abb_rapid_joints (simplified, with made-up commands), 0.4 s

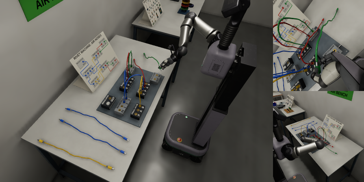R joints 107 30 64 136 37 56 40, 405 105 193, 37 89 -26, 44 -42 -80, 1, tips 17 29 89, 15 48 91, 5 38 52, -8 36 47. Torso joints 825. Base. Camera 183 1124 1118, 23 -61 -76, -92 -40 4
MoveAbsJ [107.4,30.2,64.3,135.9,37.4,55.9,40.3], v10, fine, tool0;
g_MoveTo 1.2;
Set_thumb [16.8,29.1,89.3];
Set_index [15.4,47.7,91.4];
Set_middle [5.3,38.2,52.1];
Set_ring [-8.2,35.9,46.8];
Set_torso [824.5];
Set_base [0.0,0.0,0.0];

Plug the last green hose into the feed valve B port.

MoveAbsJ [110.4,17.6,60.7,133.5,35.5,71.1,37.8], v150, fine, tool0;
g_MoveTo 0.0;
Set_thumb [15.3,43.0,82.3];
Set_index [19.4,30.7,79.5];
Set_middle [5.4,38.2,52.2];
Set_ring [-8.2,36.7,46.1];
Set_base [-0.2,-0.2,0.0];
